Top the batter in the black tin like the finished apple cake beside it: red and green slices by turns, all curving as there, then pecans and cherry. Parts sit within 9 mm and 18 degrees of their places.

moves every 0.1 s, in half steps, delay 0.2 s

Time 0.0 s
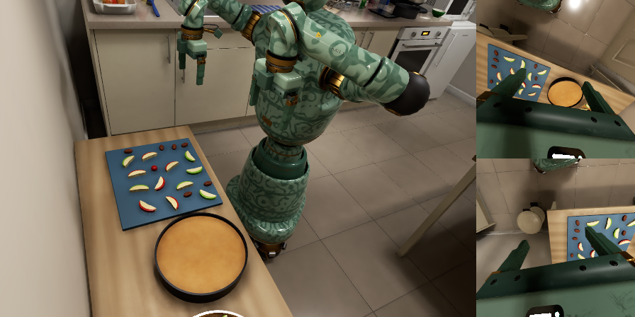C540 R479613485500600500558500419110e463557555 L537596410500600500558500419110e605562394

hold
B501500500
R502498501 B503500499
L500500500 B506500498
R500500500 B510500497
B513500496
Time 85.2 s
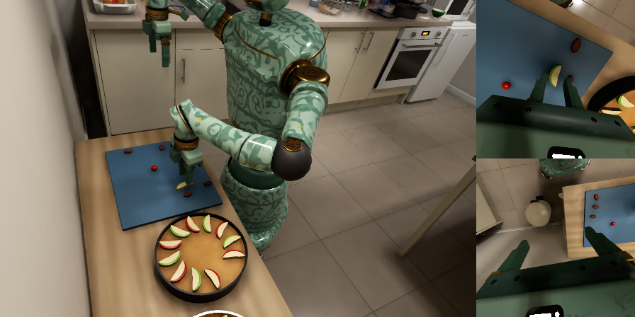C540 R452606494500600500551500414110e439555565 L487660411501600500557499418032e548598372

L502500499500500500500
hold
hold
L500512500
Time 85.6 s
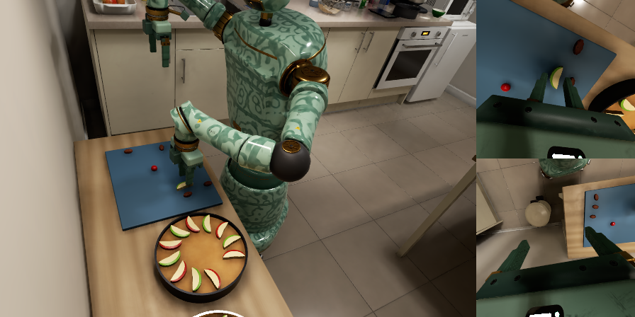C540 R452606494500600500551500414110e439555565 L487661411501600500557500418032e548599372

L500526500500500500497
L502528501
L502524501499500502497
L500514500
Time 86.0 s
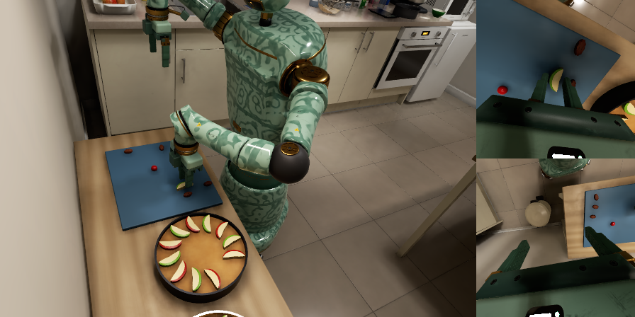C540 R452606494500600500551500414110e439555565 L487665411501600500557499418029e548601372

L502506501502500501497
hold
L500498500500500500497
hold
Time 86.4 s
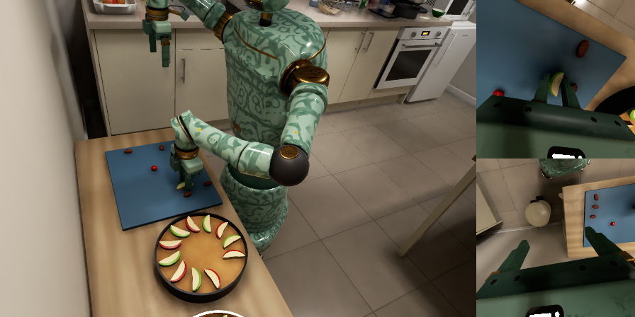C540 R452606494500600500551500414110e439555565 L487668411500600501557500418023e548603372

L500498500500500500497
L502496501
L502476501
L502456501
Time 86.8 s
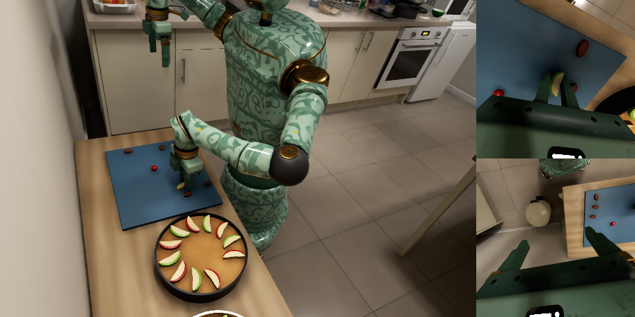C540 R452606494500600500551500414110e439555565 L487667410500600500557500418020e548603372

L505452489499506502500
L513458477500514500500
L525464455500522500500
L534468437500528500500
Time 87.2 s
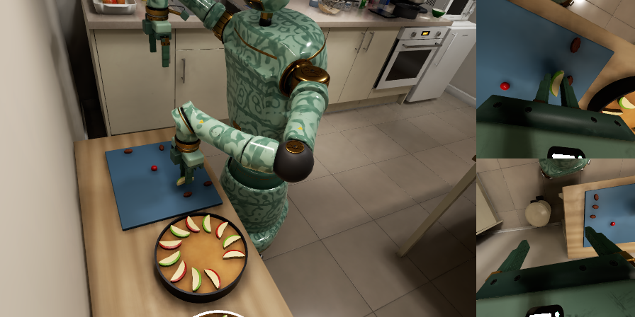C540 R451606494500600500551500414110e439555565 L488659409499600500555501416020e550599371

L542474422500532500500
L544480415500534500500
L547488411499534498500
L547494411498532499500
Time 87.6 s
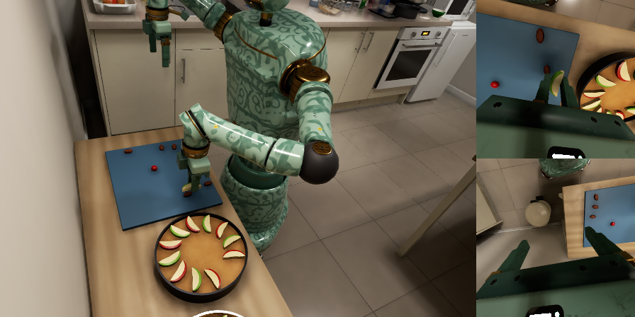C540 R452606494500600500551500414110e439555565 L495653394499600501535501407020e562596369

L547498411500532500500
L547500411500532500500
L547500411498532499500
L545498411498532499500
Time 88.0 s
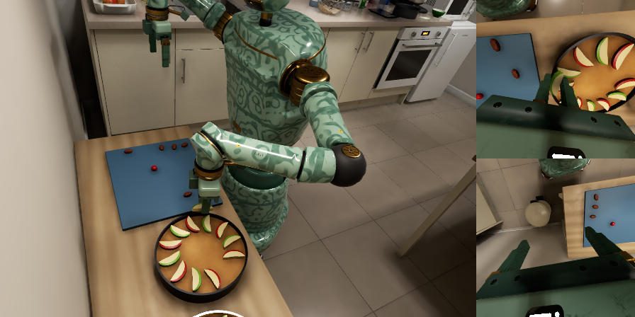C540 R452606494500600500551500414110e439555565 L505652375499600501512501401020e576596369

L545502411500532500500
L545504413500534500500
L543508419498534499500
L538510430498532499500
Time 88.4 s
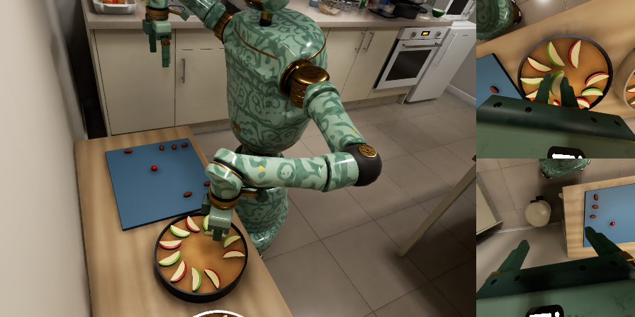C540 R452606494500600500551500414110e439555565 L515652355499600501488501401020e585595370

L529516448498526499500
L517518467498518499500
L508514486
L501508496
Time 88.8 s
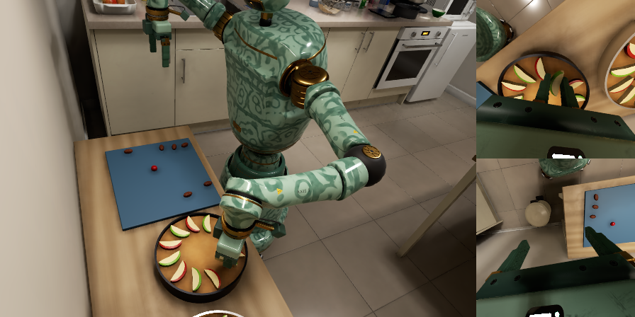C540 R452606494500600500551500414110e439555565 L522655341500600501467501406020e588596371

hold
hold
hold
L500508500500502500500
L499516498
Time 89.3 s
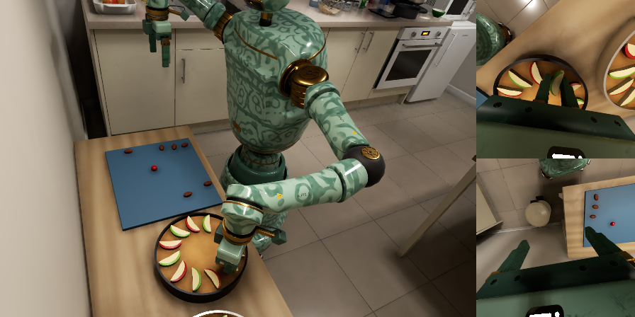C540 R452606494500600500551500414110e439555565 L522657340500600500465500406020e588597371

L501516498
L500512500
L502508501
L502504501499500502505
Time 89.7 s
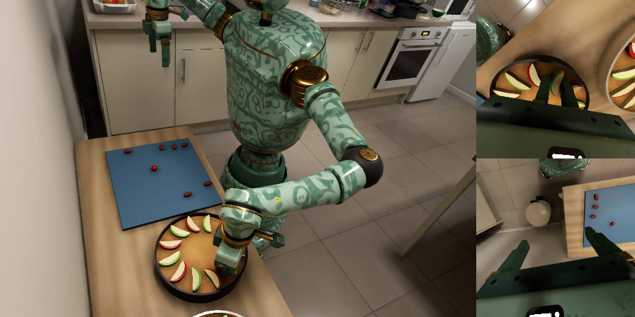C540 R452606494500600500551500414110e439555565 L522660340500600500464500407020e587597371

L500502500
L500500500
hold
hold
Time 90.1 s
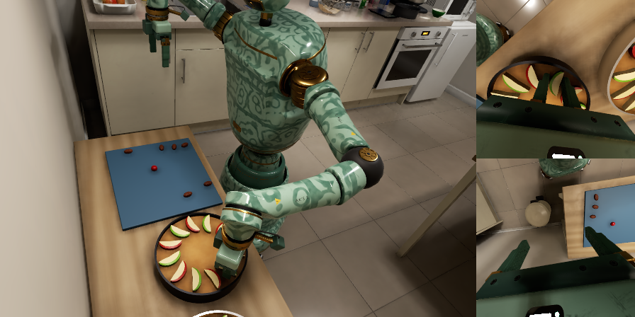C540 R452606494500600500551500414110e439555565 L522661340499600500464500407025e588598371

hold
L502480501
L499462504
L496464513501494498500
L494476528501488498500
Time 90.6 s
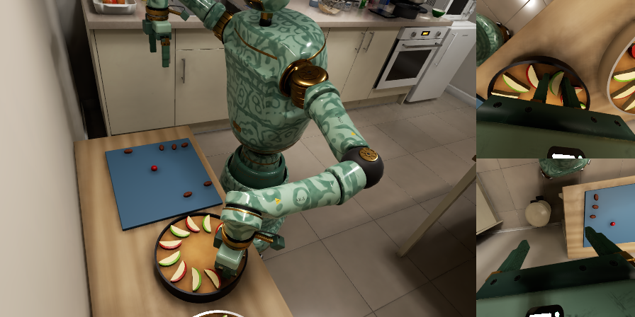C540 R452606494500600500551500414110e439555565 L522660339499600500464500407025e588597371

L489484549500480500500
L483486568500472500500
L481488584500470500500
L479492592500470500500
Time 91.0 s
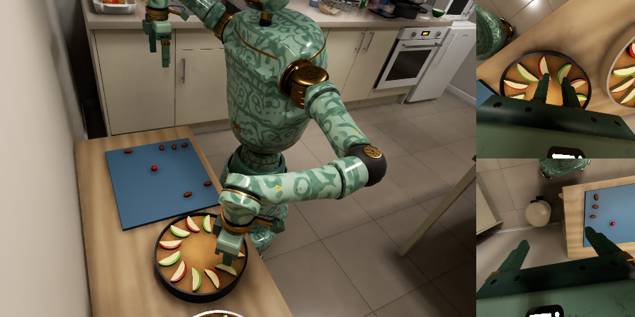C540 R452606494500600500551500414110e439555565 L521654345500600500472500404025e589596371

L476496595501468498500e487494496
L475498597502468499500
L475498597502470501500
L477500597502470501500
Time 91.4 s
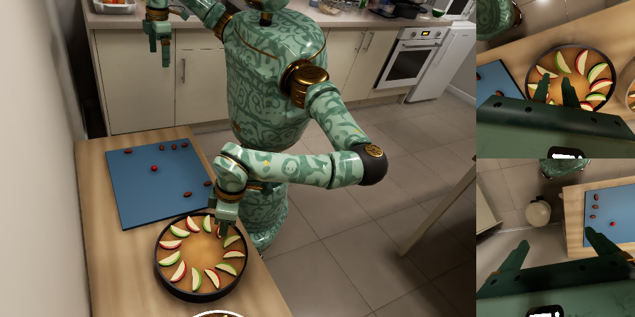C540 R452606494500600500551500414110e439555565 L516652365500600499495499400025e588595371

L475500597502470501500
L475500597500470500500
L475504597500470500500
L476508595502468501500
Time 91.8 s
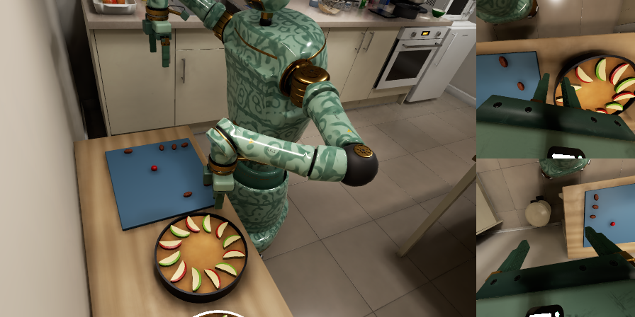C540 R452606494500600500551500414110e439555565 L511652385500600500518500402025e582595370

L478516587502468501500
L482524578502470501500
L488530559500476500500
L492530537500484500500
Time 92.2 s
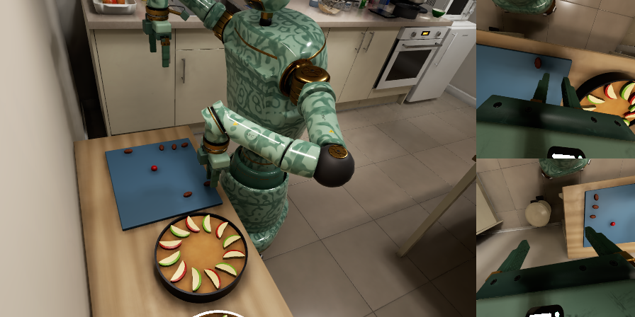C540 R452606494500600500551500414110e439555565 L506654405500600500540500409025e569597369

L495524517502492501500
L499512504
L502504501
hold
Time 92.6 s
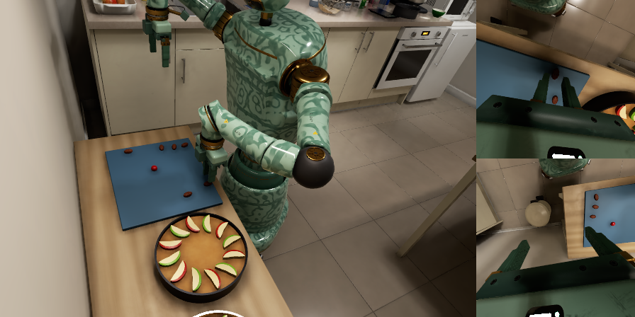C540 R452606494500600500551500414110e439555565 L504660414501600500552500415025e561600369

hold
hold
L498512499500504500500
L499524498500508500497
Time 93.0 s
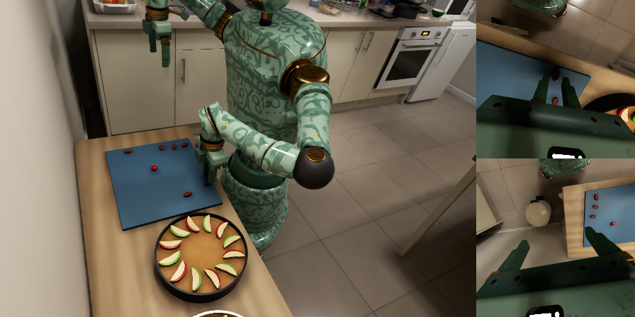C540 R452606494500600500551500414110e439555565 L504661414500600501552500415025e561601369

L501528498
L501522498498502501497
L500514500
L500506500499500502497
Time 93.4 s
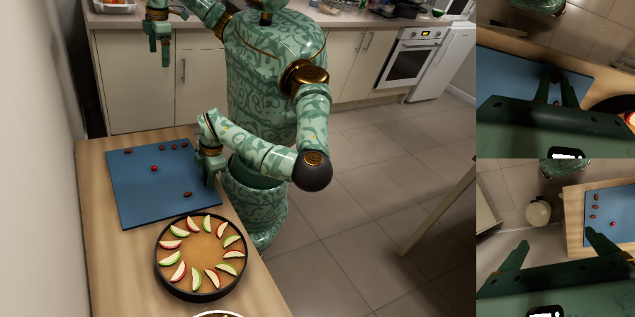C540 R452606494500600500551500414110e439555565 L504666414501600500549500413019e561603370

hold
L502500501500500500497
hold
hold
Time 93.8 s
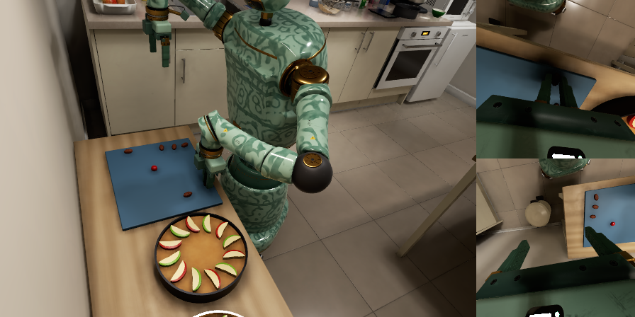C540 R452606494500600500551500414110e439555565 L504667414500600500549500413015e561604370

L499476502
L500454500
L503450488500504500500
L505456474500510500500
L507464452500516500500
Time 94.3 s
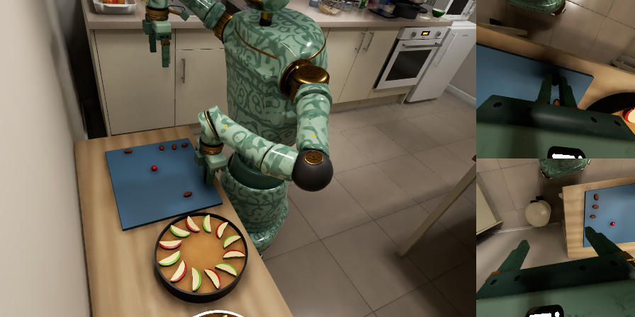C540 R452606494500600500551500414110e439555565 L504663414500600500549500413015e561602370

L510470432500520500500
L514474419500522500500
L516480411501522498500
L516488407501522498500
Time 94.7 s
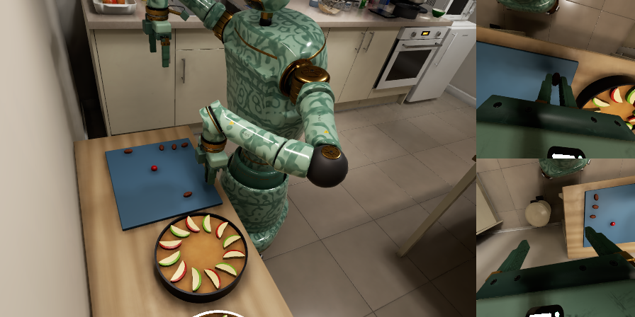C540 R452606494500600500551500414110e439555565 L505655404500600500539500408015e569597369

L516496407500522500500
L516498407500522500500
L516500407498522499500
L516502405498522501500
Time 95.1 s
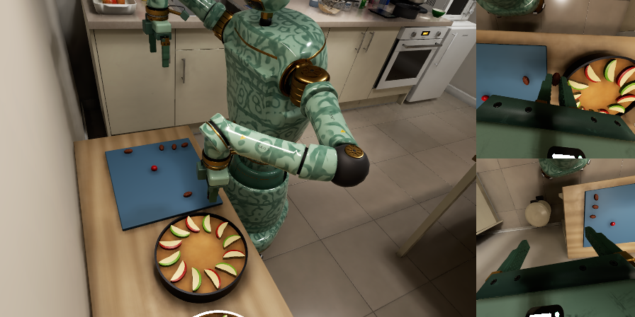C540 R452606494500600500551500414110e439555565 L508652384500600501523501403015e579596369

L516504407498522501500
L515508417498522499500
L512512427498522499500
L509516446498518499500
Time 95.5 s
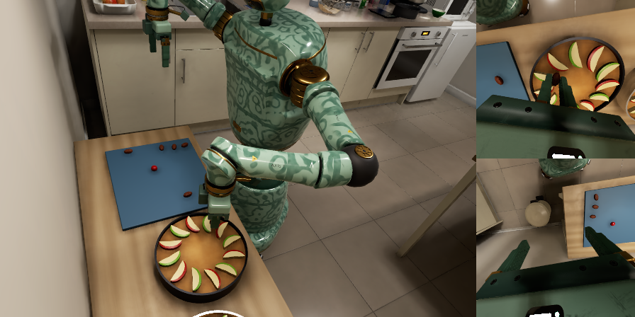C540 R452606494500600500551500414110e439555565 L511652364500600501507501400015e584596370

L505518466500512500500
L500514484
L499510496498502501500
hold
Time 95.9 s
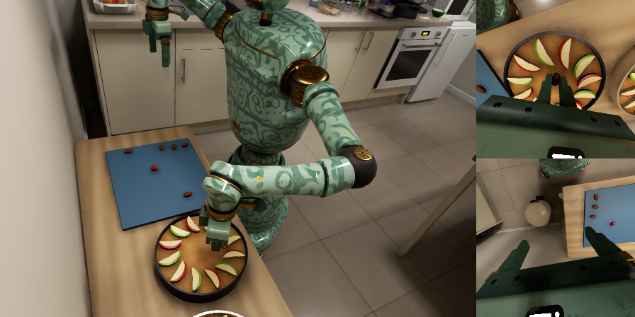C540 R452606494500600500551500414110e439555565 L513656351500600501493501400015e583597370

hold
hold
L500506500
L498514499
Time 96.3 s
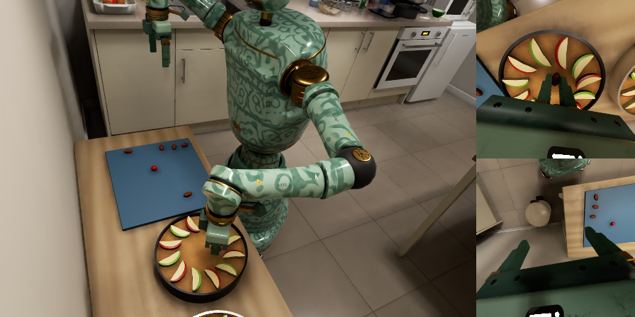C540 R452606494500600500551500414110e439555565 L513657350500600500493500400015e583598370

L498518499501502498500
L499514502
L499508502500500500500
L500504500500500500505
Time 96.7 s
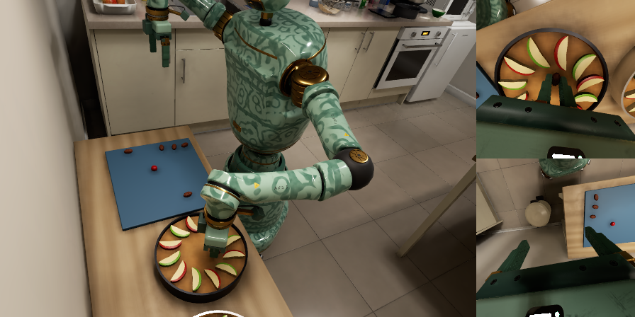C540 R452606494500600500551500414110e439555565 L512660350501600500492500400015e582599370

L502502501
hold
hold
hold
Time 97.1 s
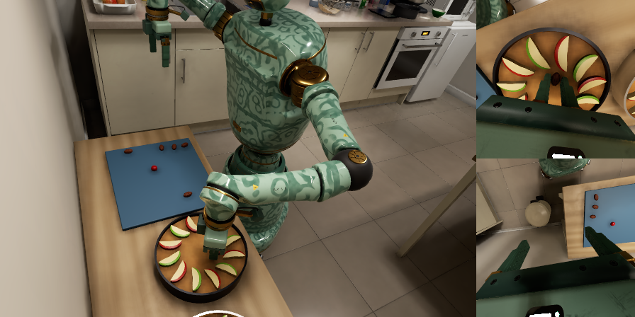C540 R452606494500600500551500414110e439555565 L512661350501600500492500400020e582599370

L500480500
L499462502
L490464512499498502500
L481476524499494502506e488488497
L464484542500492500500
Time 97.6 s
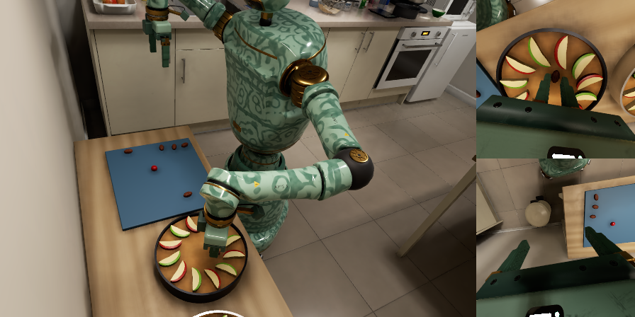C540 R452606494500600500551500414110e439555565 L512657350501600500492500400020e582598370

L449486558500490500500
L438490572500488500500
L432492579500488500500
L431494583500488500500
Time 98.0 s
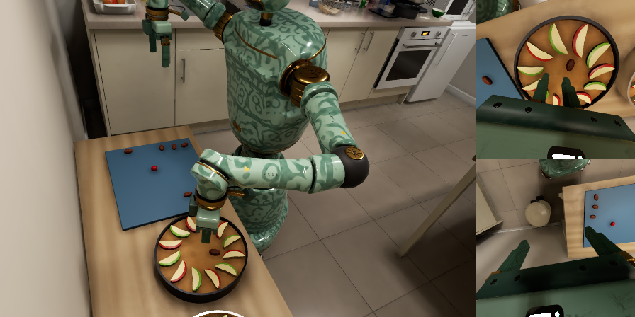C540 R452606494500600500551500414110e439555565 L505653359500600500497500400026e577597369

L431498583500488500500
L429498582499488502500
L429498582499490502500
L429498582500490500500
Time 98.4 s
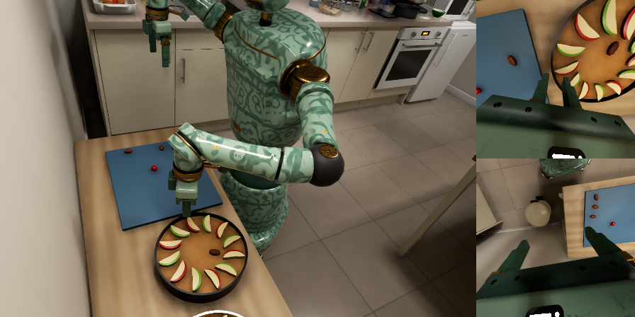C540 R452606494500600500551500414110e439555565 L490652376500600499507499400026e563597369

L429500582502488501500
L431500583502488501500
L432498581499488502500
L429498582499488502500
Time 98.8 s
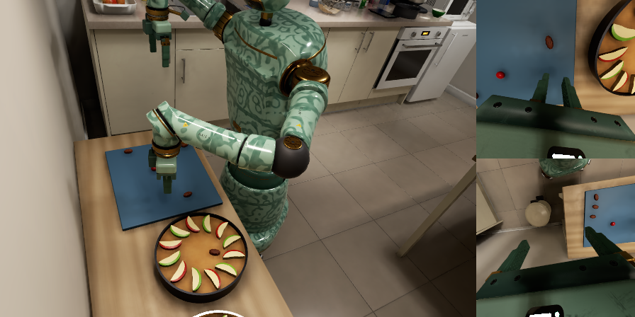C540 R452606494500600500551500414110e439555565 L475652395500600499515499401026e544597373

L429498584499490502500
L429498582499490502500
L432500581501488502500
L432504581502488501500
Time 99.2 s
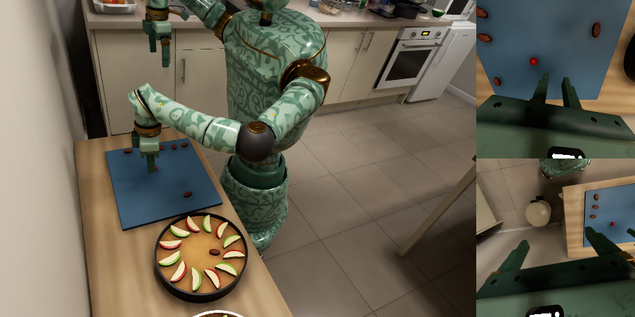C540 R452606494500600500551500414110e439555565 L460652413500600499524499403026e526596382

L430508580500490500500
L436514574499490502500
L444522566499488502500
L460530547499490502500
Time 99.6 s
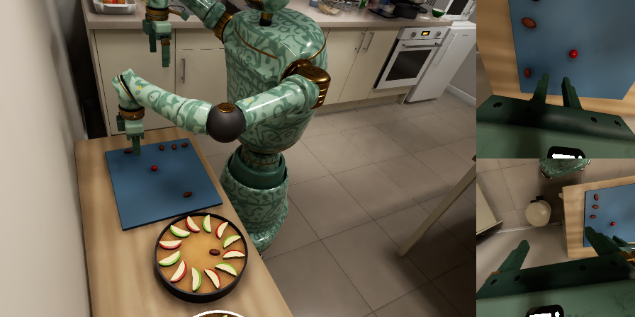C540 R452606494500600500551500414110e439555565 L445653430501600500532499405026e509595397

L473534530
L486524513501498502500
L497514503
hold
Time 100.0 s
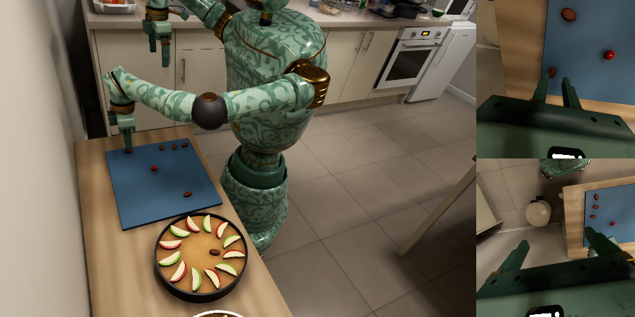C540 R451606494500600500551500414110e439555565 L436659442501600499538499408026e501599410

hold
hold
L499512502500494500500
L499524502500488500497
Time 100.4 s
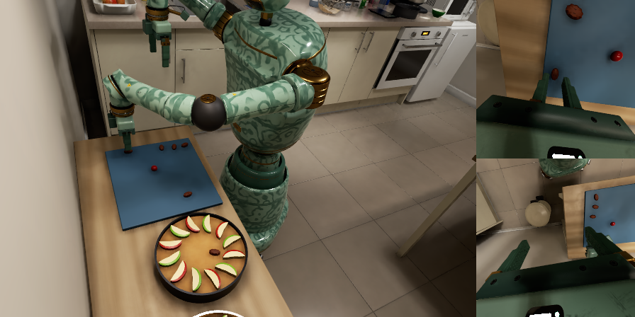C540 R452606494500600500551500414110e439555565 L435661442500600500539500408026e500600411

L501528502500490500500
L502522501499496502497
L502514499
L501506498500500500497
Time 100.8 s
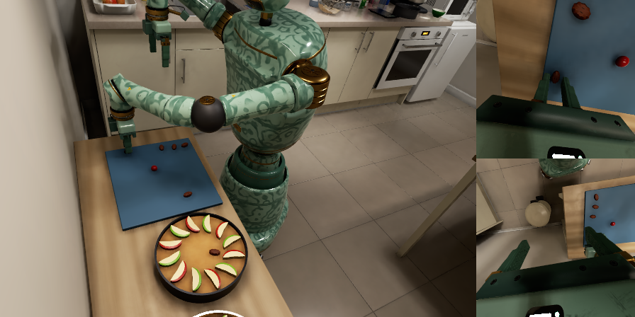C540 R451606494500600500551500414110e439555565 L435665442500600500544500410023e500602411

hold
L501500502500500500497
hold
hold
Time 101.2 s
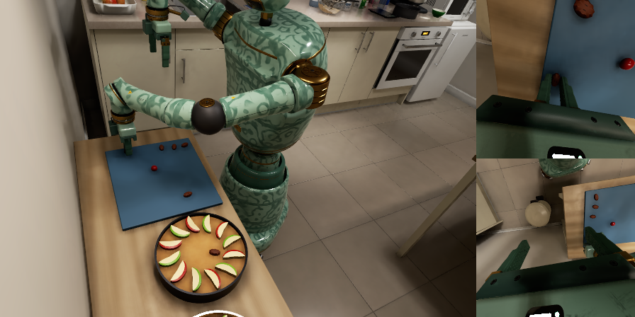C540 R451606494500600500551500414110e439555565 L435667442500600500544500410017e500603412

L500476500
L501454498
L508448488500504500500
L519456476500506500500
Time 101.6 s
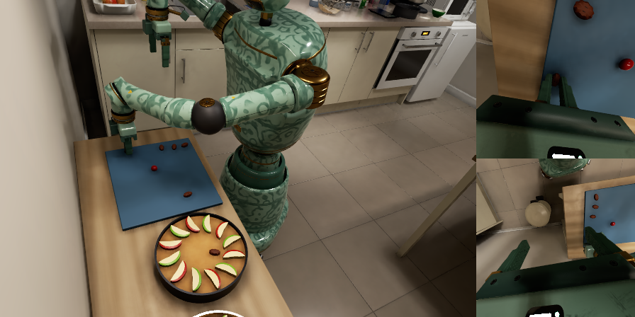C540 R451606494500600500551500414110e439555565 L435666442500600500544500410015e500602411

L533464455500510500500
L545468436500512500500
L555474420501514498500
L561482413501514498500
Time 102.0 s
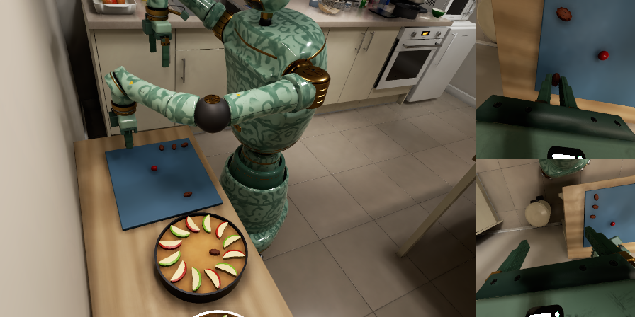C540 R451606494500600500551500414110e439555565 L439656437499600500540500408015e504597404

L564488410501514498500
L564494410501514498500
L566498410501516498500
L564500410501516498500
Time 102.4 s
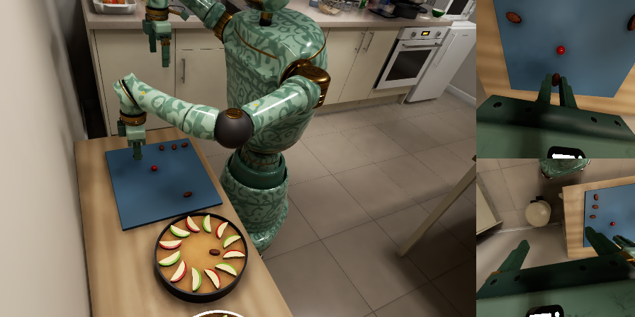C540 R452606494500600500551500414110e439555565 L451652418499600500531500405015e517595388

L565500408500514500500
L564500410500514500500
L564500412501514498500
L564500410499514498500
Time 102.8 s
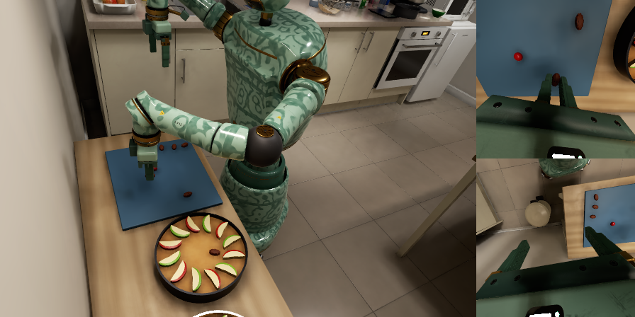C540 R451606494500600500551500414110e439555565 L464652398499600500520500402015e535596377

L563498409498514499500
L562498411500514500500
L564502412500514500500
L564504412500514500500
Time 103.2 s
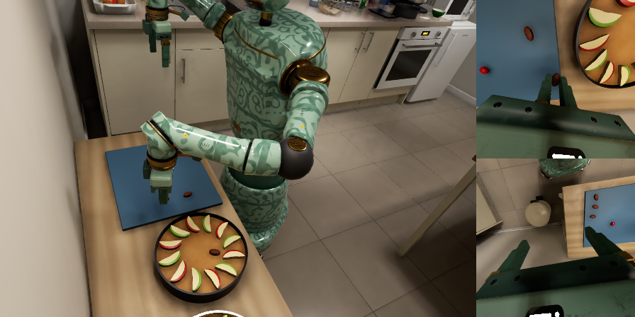C540 R452606494500600500551500414110e439555565 L478652379500600500509500400015e551597371

L558508419498514499500
L551512427499514498500
L537516448501510498500
L524518465500508500500
